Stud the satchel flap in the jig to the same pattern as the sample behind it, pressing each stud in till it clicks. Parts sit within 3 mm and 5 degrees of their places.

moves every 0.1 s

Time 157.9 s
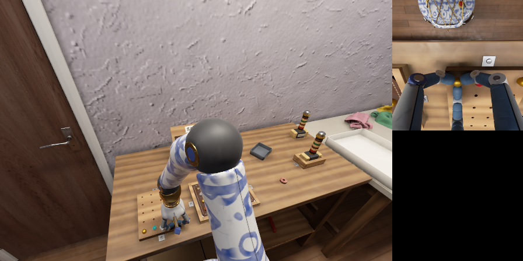C535 R477677343500600500402500522013t500486633i513507633m487507633e507547308

Rt500502498i495498497m505498497
Rt500505495i491495493m510495493
Rt500508494i487492490m513492490
R500497500m512493491
R500493500
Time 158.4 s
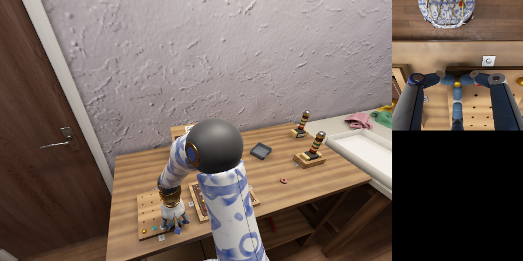C535 R477676343500600500402500522011t500486631i511506631m488506632e507547308

R500486500
R502480501
R508482508i489493492
R516488518
R524493527
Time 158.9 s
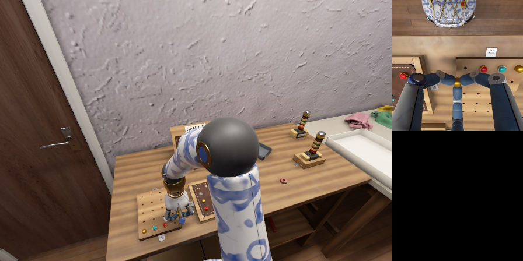C535 R481669347500600500402500522011t500486631i512506632m489506632e512544304

R529496532
R531499534
R532500534
R532499534
R532499534
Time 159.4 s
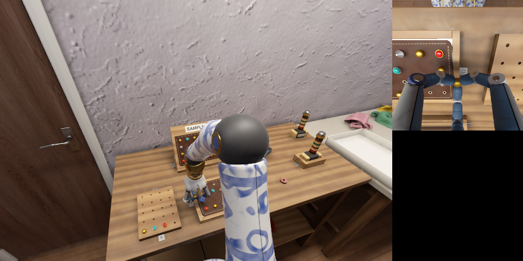C535 R499668367500600500402500522011t500486631i512506632m489506632e519547312

R532501534
R531501534
R531501534
R531502533
R526503528
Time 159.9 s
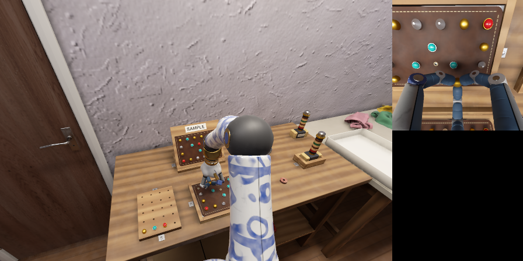C535 R516669386500600500402500522011t500486631i512506632m489506632e526554322

R520503522
R511502512
hold
R500499500
hold
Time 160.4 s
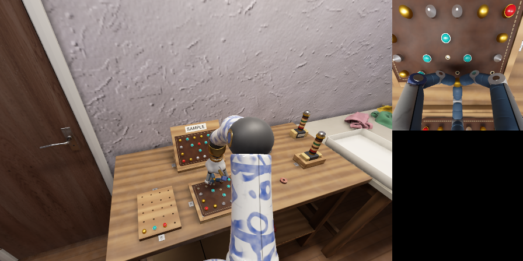C535 R520669390500600500402500522011t500486631i512506632m489506632e529557326

R500501500
R500509500
R500516500
R500517500
R500513499
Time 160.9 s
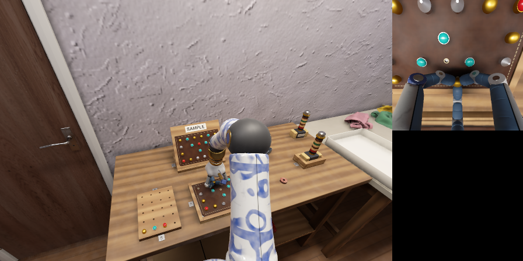C535 R521676390500600500402500522011t500486631i512506632m489506632e528560329

R500507500
R500502500500499500500
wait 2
Rt500504498i494496496m506496496
R500499500t500500501i499500500m501500500
Rt500499500i501500500m499500500
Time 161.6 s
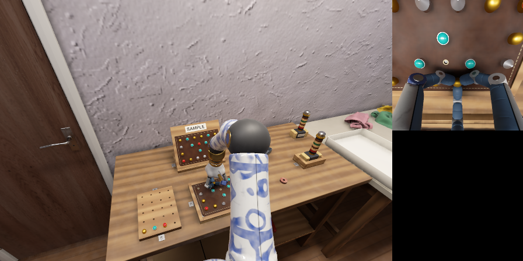C535 R521676390500600500402500521011t500486632i512506632m489506632e528560329

Rt500498500i501501500m499501500
R500499500t500498499i502501499m498501499
R500498500t500497499i502501499m498501499
R500495500t500496500i504503500m496503500
R500493500t500503501i498500501m501499501
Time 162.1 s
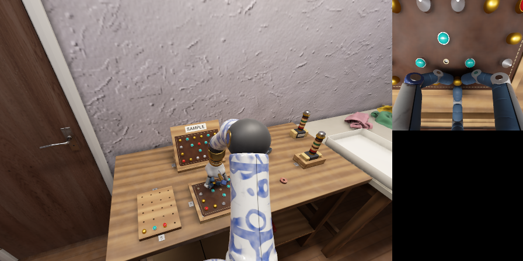C535 R520675390500600500402500521019t500482631i515508631m485508631e528560329

R500492500i497499501m503498501
R500492500t500505501
R500495500t500505500i496497500m504498500
Rt500504500i496497500m504498500
Rt500504500i496497500m504498500
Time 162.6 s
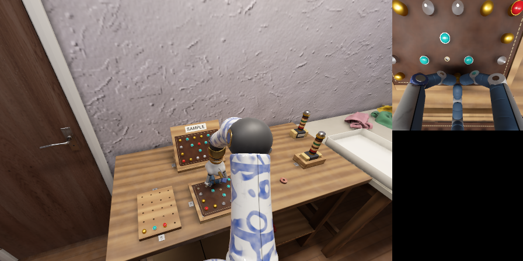C535 R520672390500600500402500521008t500489633i511506633m489506632e529558327

Rt500504500i496498500m504498500
R500503500t500505500i495498500m504498500
R500506500t500505500i495498500m504498500
R500510500t500501499i498499499m502499499
R500515500t500504497i494496496m506496496
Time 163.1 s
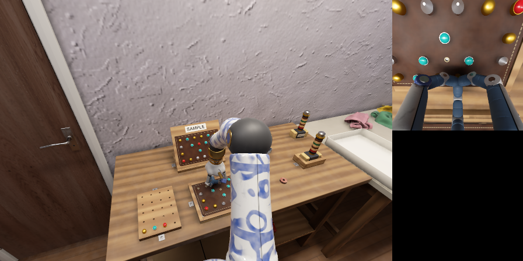C535 R520674391500600500402500521000t500493633i507505633m493505633e528559329

R500516500t500508495i489493492m511493492
Rt500511494i486491490m514492490
hold
Rt500509496i487492492
R500510500m512492492
R500499500t500503498i493495495m507496495
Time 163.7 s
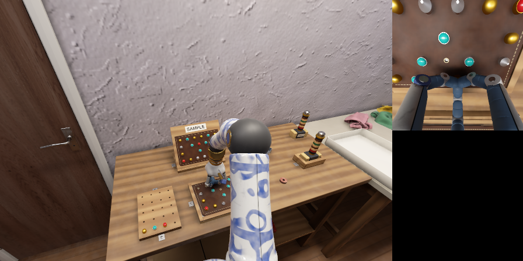C535 R520674391500600501402500521000t500494630i506504630m494504630e528559329

R499487499t500493501i503501500m497502500
R490483491t500486502i511506501m489506501
R480487480t500487503i511506502m489506502
R470493472t500492502i509505502
R465497466
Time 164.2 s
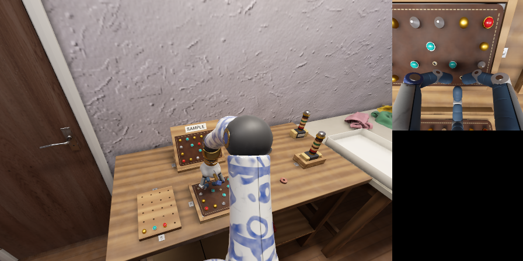C535 R512669383500600500402500521021t500481633i516509632m484509632e525553321

R462498464t500499500
R461498464
R461499464
R461500463
R462500464
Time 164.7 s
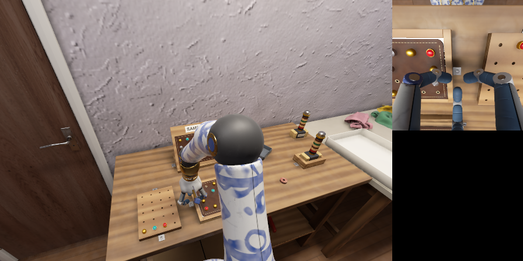C535 R491668362500600501402500521024t500480633i518510633m483510633e516547311

R462501464
R462502464
R462502465
R468502470
R476503477
